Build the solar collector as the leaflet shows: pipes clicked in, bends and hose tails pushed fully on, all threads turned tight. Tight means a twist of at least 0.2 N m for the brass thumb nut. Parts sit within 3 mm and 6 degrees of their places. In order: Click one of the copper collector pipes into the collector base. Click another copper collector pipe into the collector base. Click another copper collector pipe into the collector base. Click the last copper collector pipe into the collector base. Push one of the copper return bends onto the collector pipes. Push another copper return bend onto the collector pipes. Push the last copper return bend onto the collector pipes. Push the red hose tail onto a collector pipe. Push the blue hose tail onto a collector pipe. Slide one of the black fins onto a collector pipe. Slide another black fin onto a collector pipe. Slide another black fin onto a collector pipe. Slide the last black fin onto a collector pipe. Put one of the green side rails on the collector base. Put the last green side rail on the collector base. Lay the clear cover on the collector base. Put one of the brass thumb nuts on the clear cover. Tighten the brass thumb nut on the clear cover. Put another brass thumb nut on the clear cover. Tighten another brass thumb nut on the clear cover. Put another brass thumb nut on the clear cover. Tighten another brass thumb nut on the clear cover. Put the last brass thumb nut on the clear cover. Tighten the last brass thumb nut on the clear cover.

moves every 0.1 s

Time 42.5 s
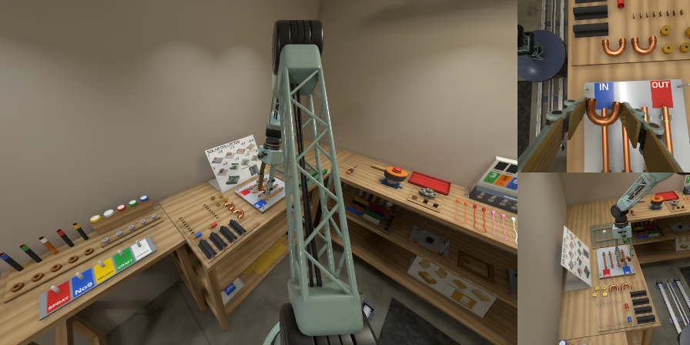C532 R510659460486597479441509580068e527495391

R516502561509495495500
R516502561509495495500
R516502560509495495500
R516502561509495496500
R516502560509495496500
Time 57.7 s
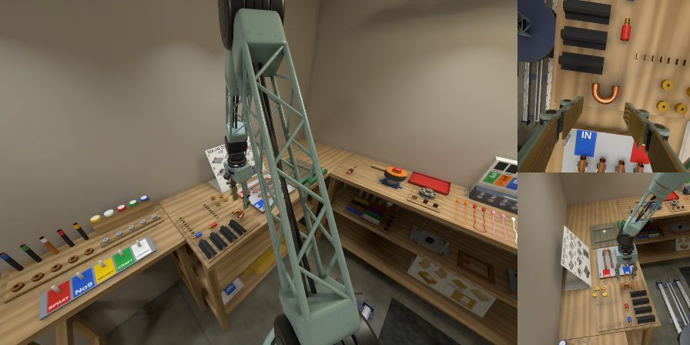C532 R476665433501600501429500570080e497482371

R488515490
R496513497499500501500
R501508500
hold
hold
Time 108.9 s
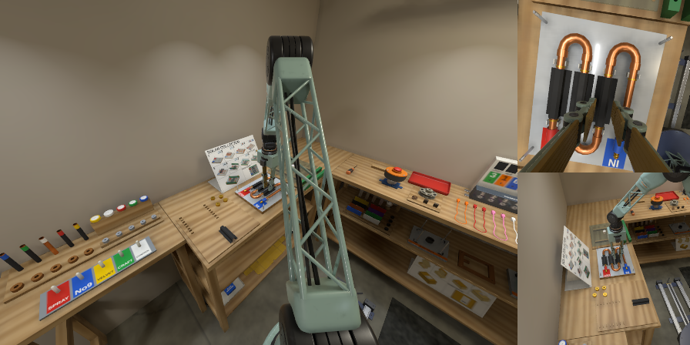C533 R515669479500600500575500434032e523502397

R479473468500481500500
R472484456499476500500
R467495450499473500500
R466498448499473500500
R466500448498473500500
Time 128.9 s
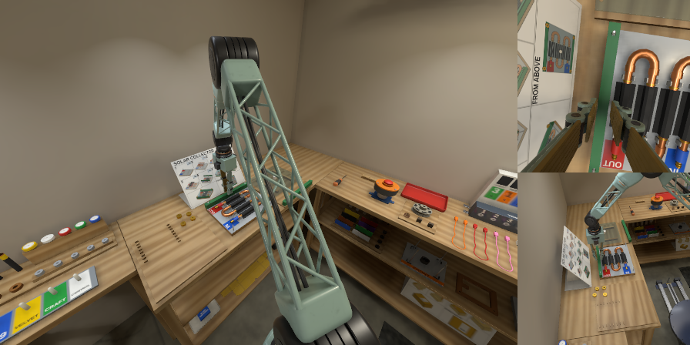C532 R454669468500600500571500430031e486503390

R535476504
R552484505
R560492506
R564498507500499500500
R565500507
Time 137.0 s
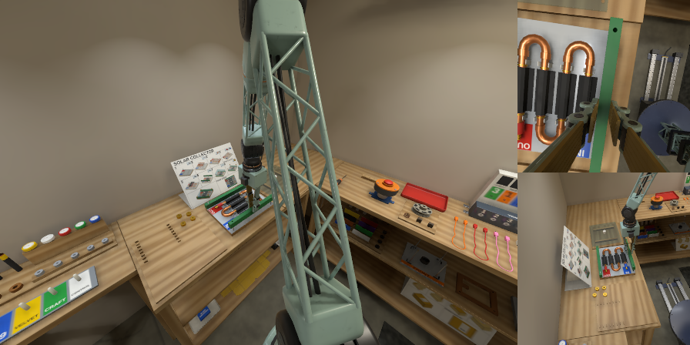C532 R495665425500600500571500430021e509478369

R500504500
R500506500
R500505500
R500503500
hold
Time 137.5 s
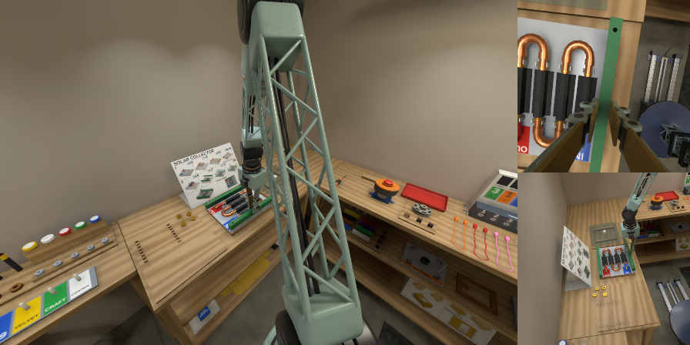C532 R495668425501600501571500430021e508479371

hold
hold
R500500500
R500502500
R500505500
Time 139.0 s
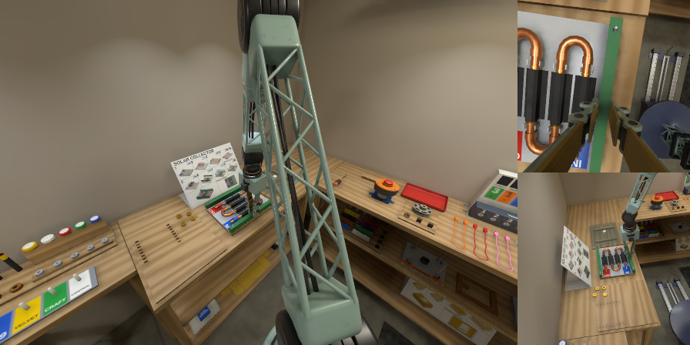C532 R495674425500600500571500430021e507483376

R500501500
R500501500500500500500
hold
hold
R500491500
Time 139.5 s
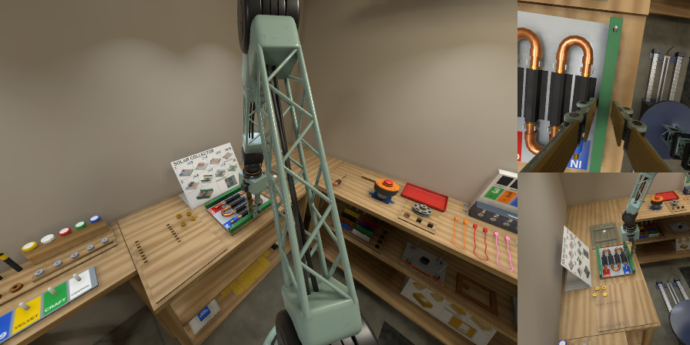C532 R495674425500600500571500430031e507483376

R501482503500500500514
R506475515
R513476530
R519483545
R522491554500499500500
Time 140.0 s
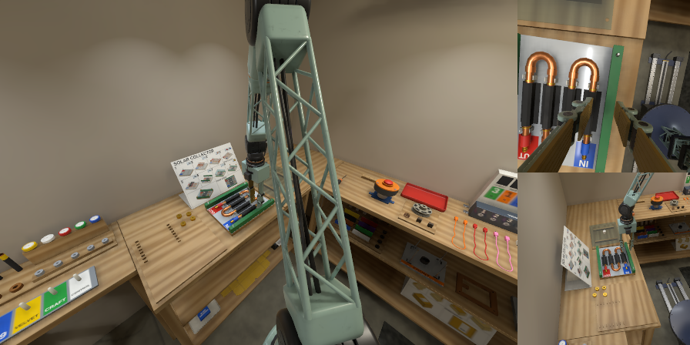C532 R499663437500600500571500430045e512480374

R524498559
R525500559
R524500559
R524500559
R525500559502499499500
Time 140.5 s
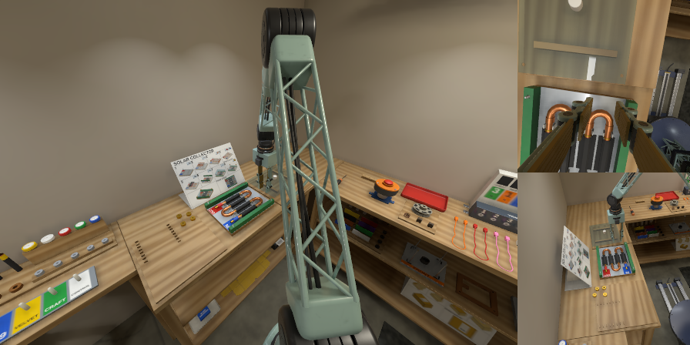C532 R511662468500600498572499430045e521492388

R525500559
R524501559
R524500558503499500500
R523500557
R522501553
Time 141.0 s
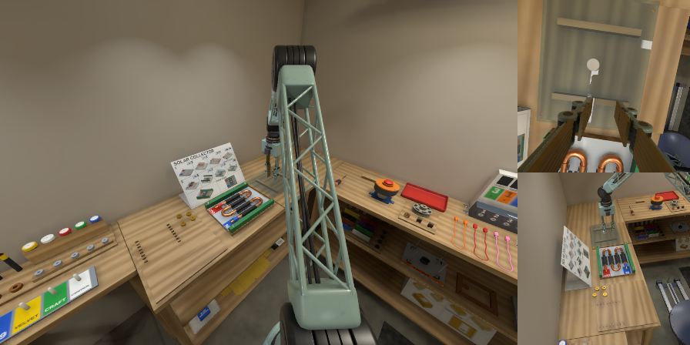C532 R523661498499600498573499432045e528509403

R518501544
R515501536
R510501525
R506501516
R503501508502499499500
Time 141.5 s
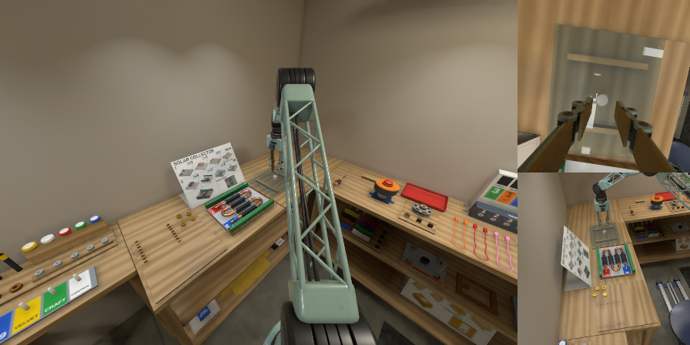C532 R530662515499600499573500432045e532521412

hold
hold
hold
R498508500
R497517500
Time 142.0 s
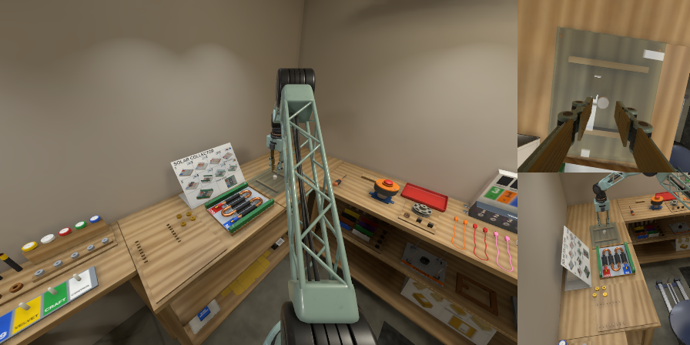C532 R530663516500600500574500432045e531522412

R497525500
R499525499
R499520500
R500513500501501500460
R500506500501501500460
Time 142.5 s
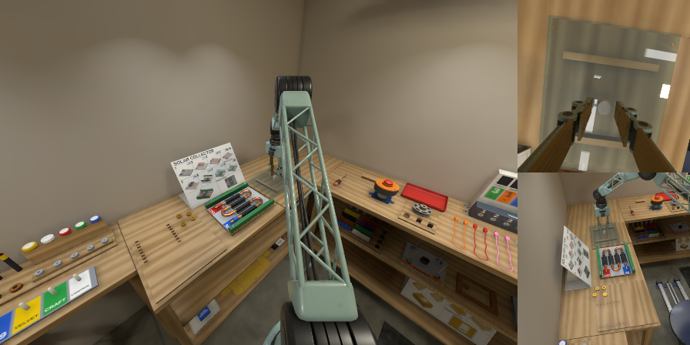C532 R529674516500600500573500432045e531527415

R500503500500500500460
R500501500500500500465
hold
hold
hold
hold
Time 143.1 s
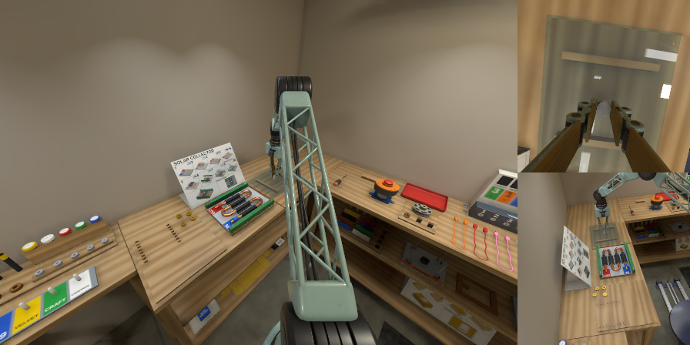C532 R529674516500600501573500432026e531527415

R500492499
R499482498
R494468493
R487462486
R475469471
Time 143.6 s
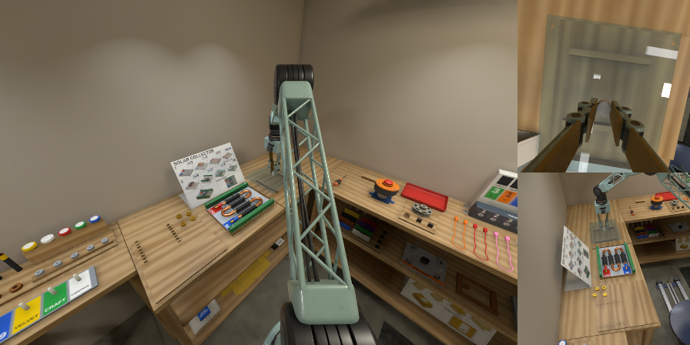C532 R525662511500600502573501432026e529519410

R466481460
R462492454498501500500
R461495453
R461499453
R461499452
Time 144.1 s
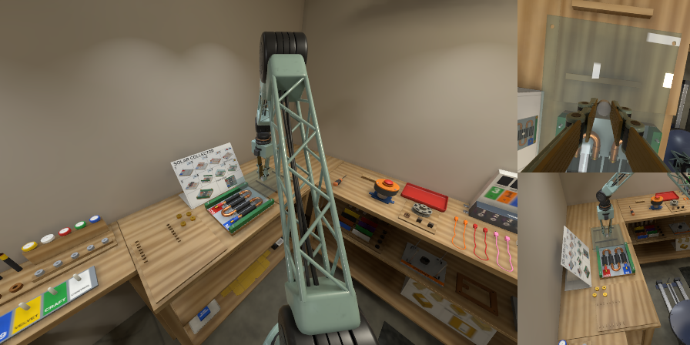C532 R506659486501600502572501431026e518500395

R461499453
R461498453498501501500
R461499453
R461499454
R463499456497500500500
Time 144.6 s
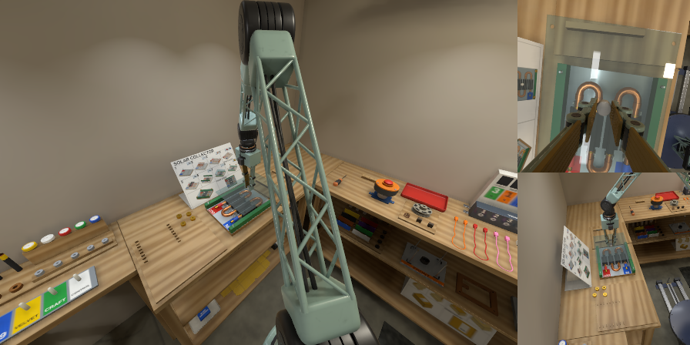C532 R485659461500600503571502430026e507489382

R466500459
R472501466
R478504474498501501500
R487506485
R494507493
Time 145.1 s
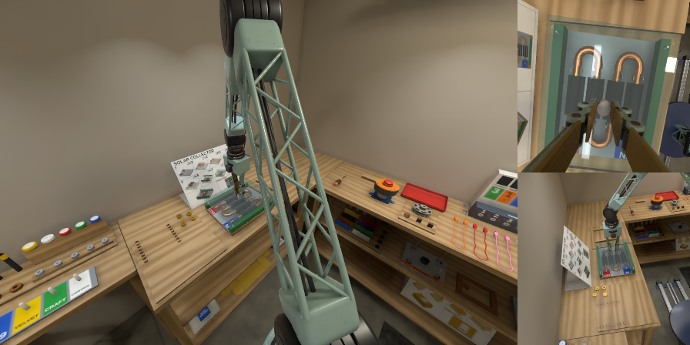C532 R474661446501600501570500429026e498485375

R498505499
hold
hold
hold
hold
R500501500501500500500
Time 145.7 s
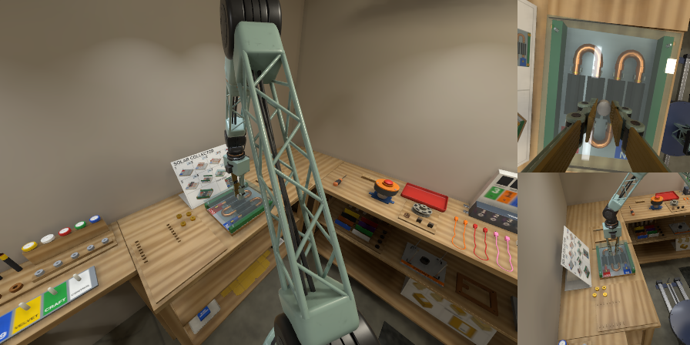C532 R474662446500600500571500429026e498486376

R500503500
R500503500
R500502500
R500503500
R500504500
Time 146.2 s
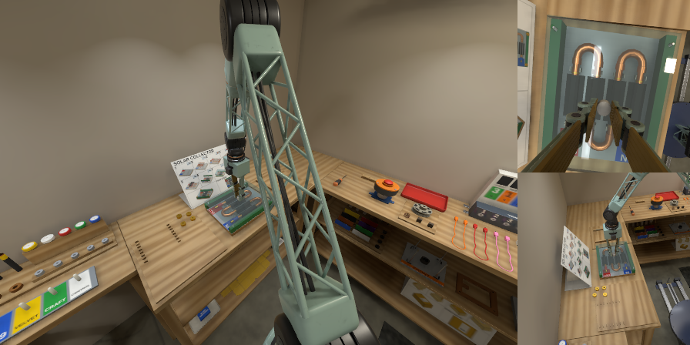C532 R474665446500600501571500429026e497487377

R500504500
R500503500
R500503500
R500502500
R500501500
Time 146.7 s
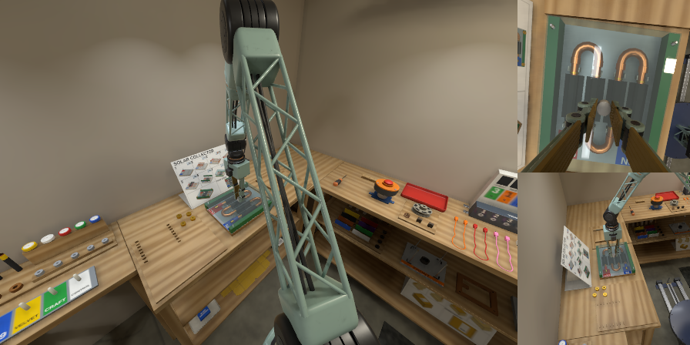C532 R474667446500600501570500429026e497488378

hold
hold
R500499500501500500500
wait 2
R500501500500500500518
hold
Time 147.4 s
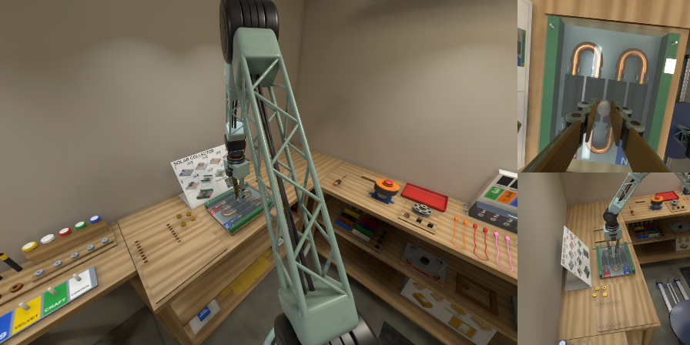C532 R474667446501600501570500429029e497488379

hold
hold
hold
hold
R499491500500497500495
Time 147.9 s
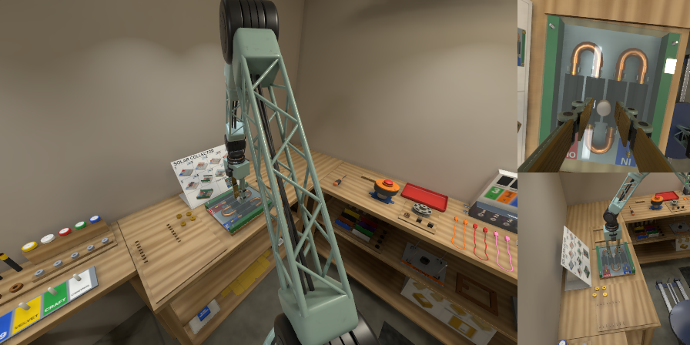C532 R474667446500600501571500429045e497488379

R497482499500492500500
R488480497500483500500
R479487495500475500500
R473493494500469500500
R472495492500466500500
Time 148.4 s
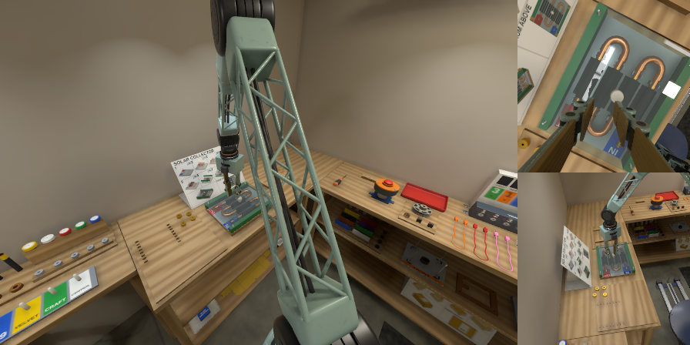C532 R464659444500600502593501464040e494484373

R471497493500465500500
R470499493499465500500
R471500493499466500500
R471501493499466501500
R471500493500465501500
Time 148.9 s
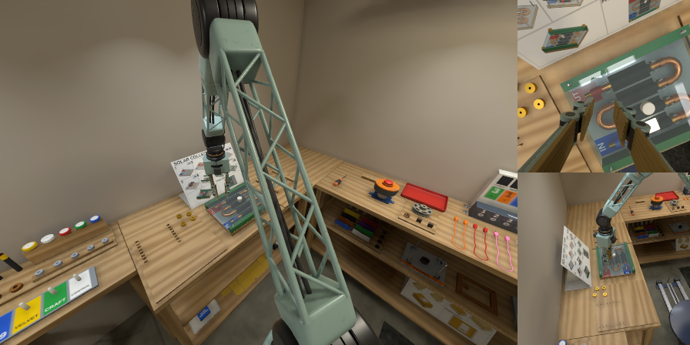C532 R449659440500600501596500528040e485486370

R471499493500465501500
R471500493500466500500
R471500493500466500500
R471501493499465501500
R471500492499465501500
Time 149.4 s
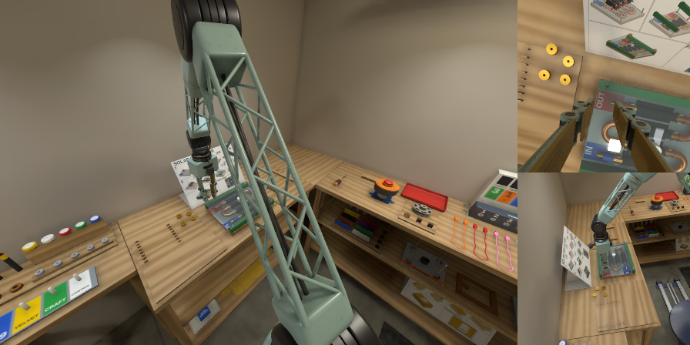C532 R434659436500600500559500581040e476487368

R471500493500466501500
R470500493500466501500
R471500493500465501500
R471500493500465501500
R471499493500466501500
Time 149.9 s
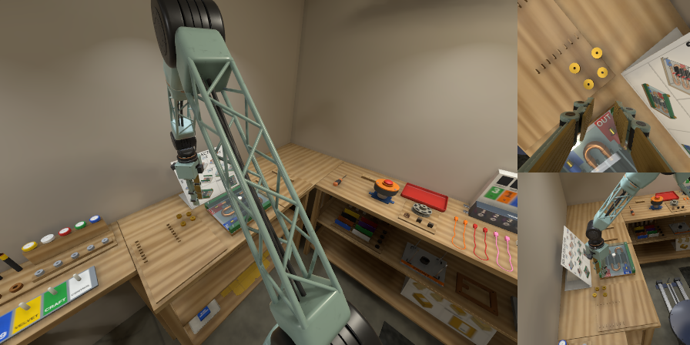C532 R418659432500600500498500600040e467490365

R471501493500466500500
R471501493500465500500
R471501493500465501500
R472502493500466501500
R471503493500466501500
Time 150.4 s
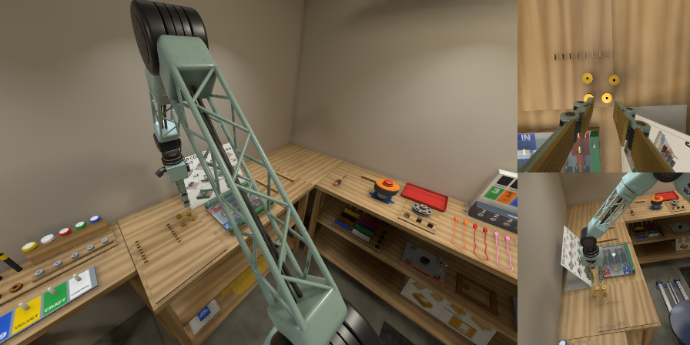C532 R402660428501600500438500578040e458493362

R472505493500467501500
R474509494500469501500
R480516495500474501500
R485521497500481501500
R492520498500490501500
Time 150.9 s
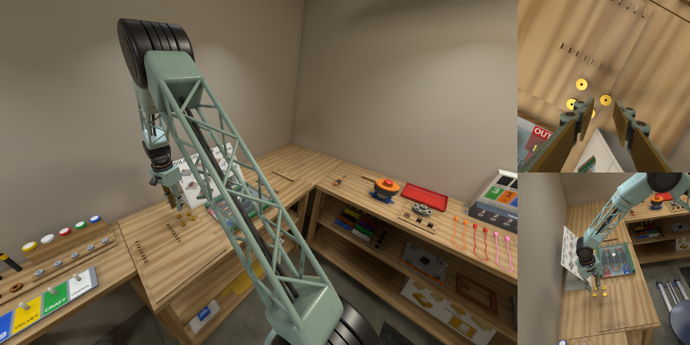C532 R391667425501600500409501541040e450500363

R498515500
R501507500
R501503500501500501500
hold
hold
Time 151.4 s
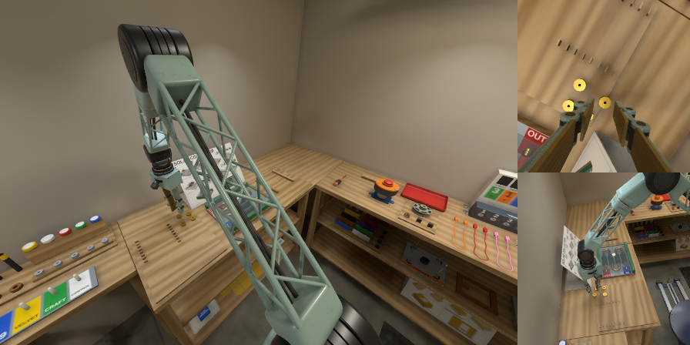C532 R391670425500600501408500540040e448502364

R499508501
R498516501
R498521501499501500500
R499520501
R500516501500500501500
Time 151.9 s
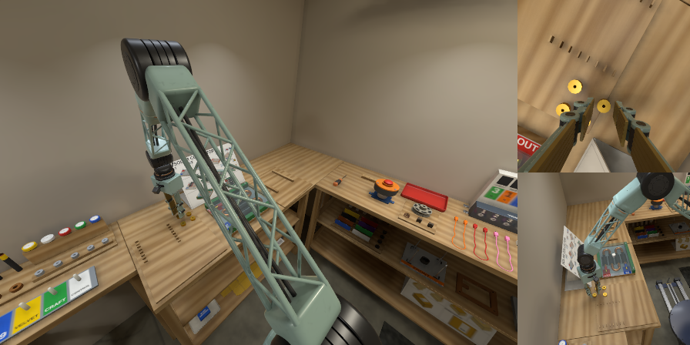C532 R391679425500600500409500541040e446507367

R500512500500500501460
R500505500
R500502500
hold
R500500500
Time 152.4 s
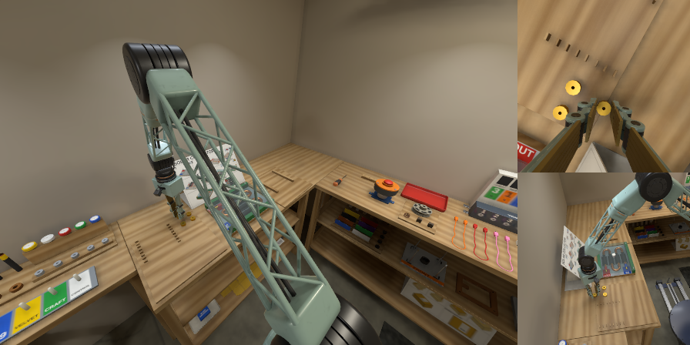C532 R391681425499600500409500541027e445508368

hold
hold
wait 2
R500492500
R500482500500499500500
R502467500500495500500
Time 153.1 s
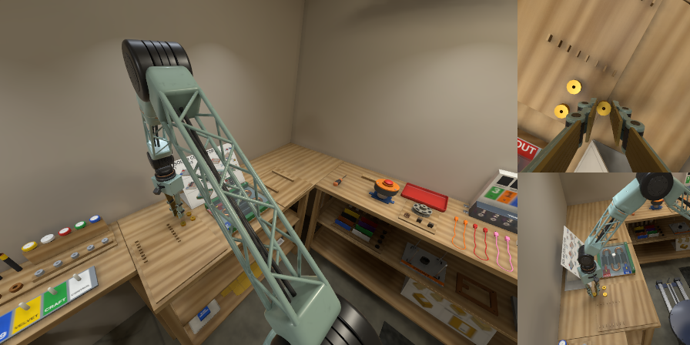C532 R391678425499600500408499540027e446506367

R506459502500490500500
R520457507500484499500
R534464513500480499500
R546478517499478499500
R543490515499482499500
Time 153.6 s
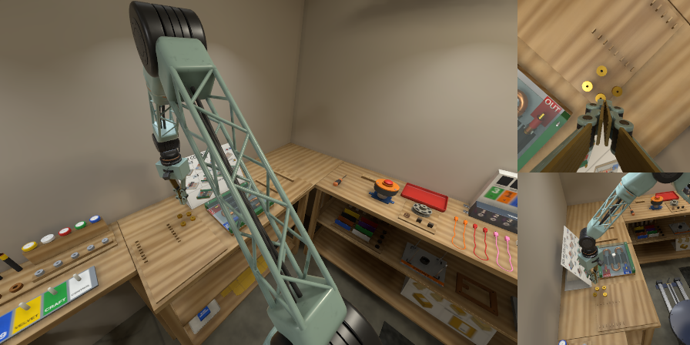C532 R404659430499600501401499511000e459493363

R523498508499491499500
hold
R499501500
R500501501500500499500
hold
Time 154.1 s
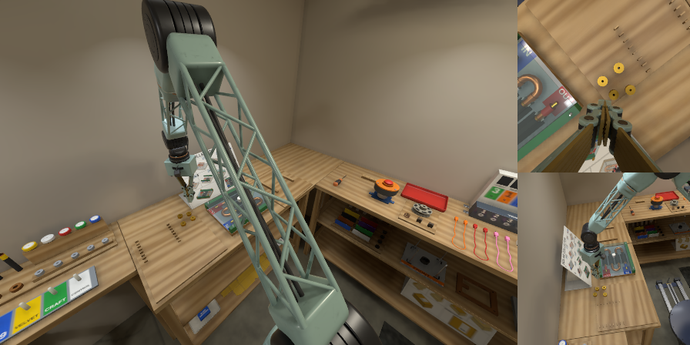C532 R410658432499600500400499503000e463492365

hold
R500500500500500500540
hold
hold
hold
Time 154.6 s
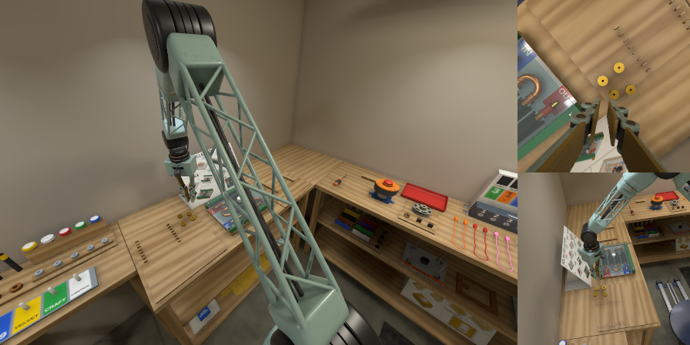C532 R410658433499600500400499503023e463492365

hold
hold
hold
hold
R494504497500497500494
R486510494500493500500
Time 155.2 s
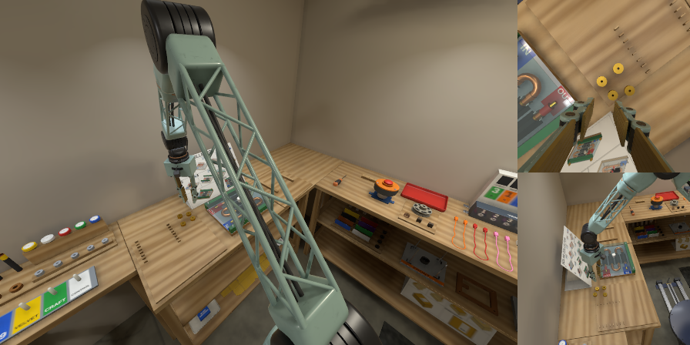C532 R408659432499600500400499500038e462493365

R476517490500488500500
R471520488500485499500
R471520487500486499500
R474517489501488500500
R483512492501491501500
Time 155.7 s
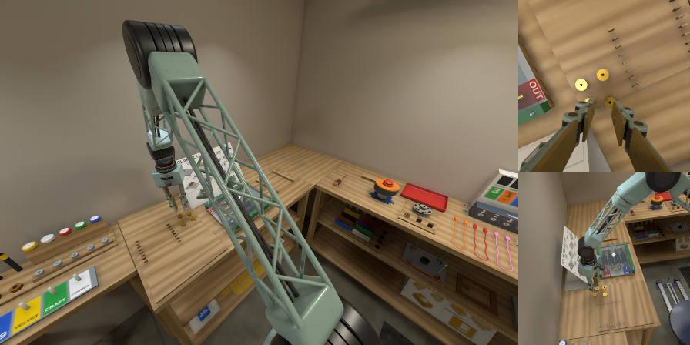C532 R394669426501600500403501476034e451500364

R489507495500494501500
R495503498
R498501500500499501500
hold
hold
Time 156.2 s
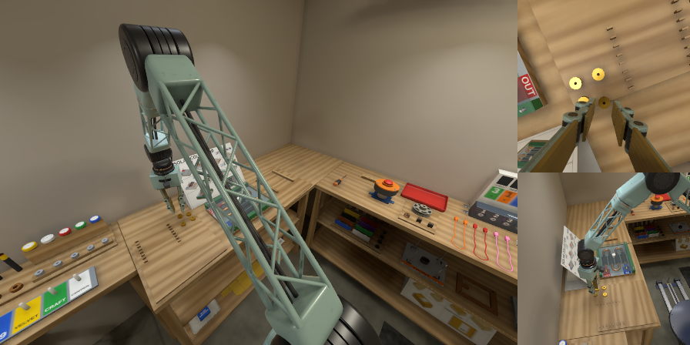C532 R392670425500600500404501472034e449501364

hold
hold
R501500500
hold
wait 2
R499508501500500500506
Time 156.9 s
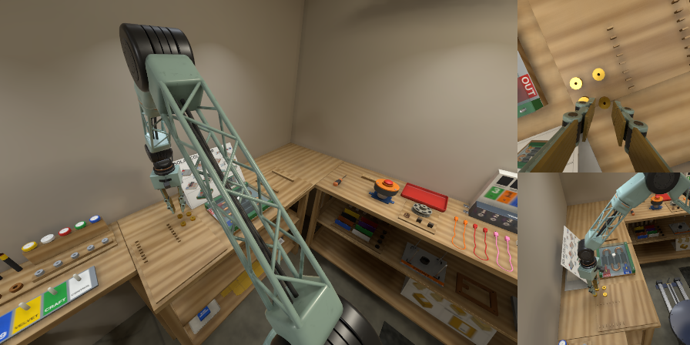C532 R393670425500600500404500472034e449501364

R499516501
R498523501
R499522501500500501500
R499517501
R500512500500500500460
